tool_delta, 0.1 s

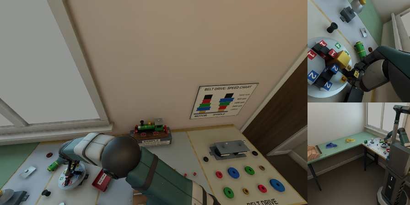R -476 658 276, 6 97 24, -100 6 2, 9, tips 15 34 124, 24 57 126, 7 59 125. Base. Camera 744, 0 61 80, 100 0 0

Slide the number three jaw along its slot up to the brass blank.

R513498498498500499491t503519493i497488496m499491496 B500500500
